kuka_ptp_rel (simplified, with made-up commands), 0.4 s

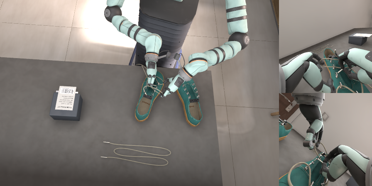R joints 45 13 -49 92 -2 -74 90, 576 38 80, 55 16 -82, 82 5 56, 0, tips 14 32 90, 16 42 92, 5 38 53. L joints 45 37 -33 95 64 -64 71, 581 87 94, 1 -56 -83, -100 4 -4, 31, tips 13 -9 91, 13 -69 91, 5 -36 62. Torso joints 252. Base. Camera 1020 50 1014, -39 -5 -92, -28 96 6

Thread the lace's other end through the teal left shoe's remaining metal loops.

R: GRIP(0.1)
L: PTP_REL {A1 1.39, A2 0.98, A3 0.51, A4 0.91, A5 1.89, A6 -1.97, A7 1.26}
L: GRIP(31.8)
